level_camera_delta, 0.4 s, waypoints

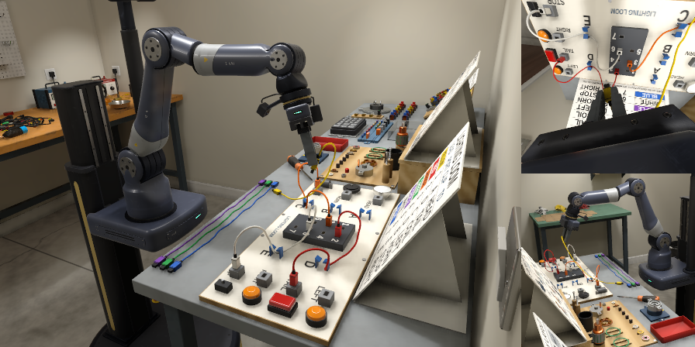R 98 292 798, 21 94 -27, 16 23 96, 14. Base. Camera 511, -2 37 93, 100 6 0

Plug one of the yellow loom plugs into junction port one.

R561591515511528460487 B500500500
